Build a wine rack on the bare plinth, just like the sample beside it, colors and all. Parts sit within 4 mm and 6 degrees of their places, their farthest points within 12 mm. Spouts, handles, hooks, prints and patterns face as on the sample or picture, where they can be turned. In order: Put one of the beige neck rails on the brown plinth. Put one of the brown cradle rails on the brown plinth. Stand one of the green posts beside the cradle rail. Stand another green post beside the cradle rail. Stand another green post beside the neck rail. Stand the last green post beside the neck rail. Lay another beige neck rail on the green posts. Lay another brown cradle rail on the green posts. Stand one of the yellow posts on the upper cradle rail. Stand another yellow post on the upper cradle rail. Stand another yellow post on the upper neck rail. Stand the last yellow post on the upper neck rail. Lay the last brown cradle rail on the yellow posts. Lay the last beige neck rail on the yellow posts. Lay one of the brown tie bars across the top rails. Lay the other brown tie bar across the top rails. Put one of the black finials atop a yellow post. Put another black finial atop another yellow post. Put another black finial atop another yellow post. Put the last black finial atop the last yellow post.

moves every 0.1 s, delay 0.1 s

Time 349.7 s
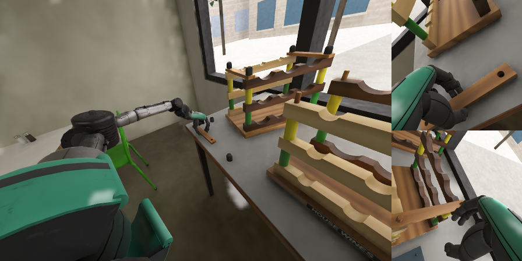C533 R615525244501600500540500592041t514519625i524575625m506574625r490540566l479539560e594516148 L492609409499600500410499456026t515475625i524434625m506434625r490460566l479461560e427540331 E550524

L500488500t500488498i500502499m500506499r500500499l500500499
L500474500t501482496i499504498m500508498r500500497l501500497
L500463500t501483495i499507498m500509497
L499457499i499508498r500500497l501499497
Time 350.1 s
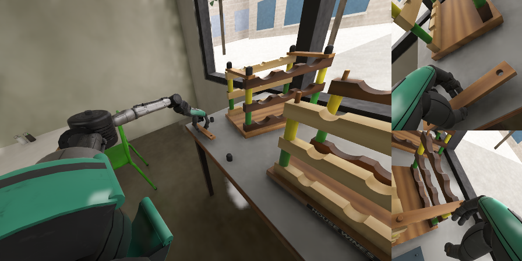C533 R615525244501600500540500592041t514519625i524575625m506574625r490540566l479539560e594516148 L492600409499600501410499455023t516472624i523434625m506434625r490460563l479461557e425539330 E550524

L499459499r500500497l501499497
L499468500
L500480500499500500500t501484496r500500497l500500498
L500491500
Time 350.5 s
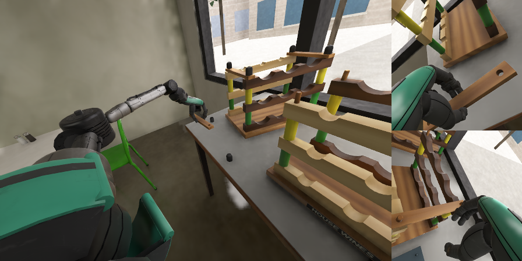C533 R615525244501600500540500592041t514519625i524575625m506574625r490540566l479539560e594516148 L492588409499600501411500455023t516472624i524434625m507435625r491460560l479460554e424538330 E550524

Lr500499497l500500498
hold
hold
Lr499499499l500499499 B502501500
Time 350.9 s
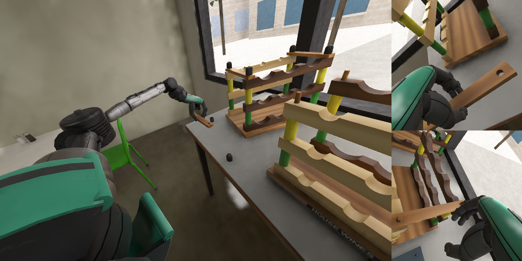C533 R615525244501600500540500592041t514519625i524575625m506574625r490540566l479539560e594516148 L492586409499600500411499455023t516472624i524435625m507435625r491459557l479460552e425537330 E550524

B509505500
B518511499
Lm499510496r500499499l500499499 B526517499
B532520499
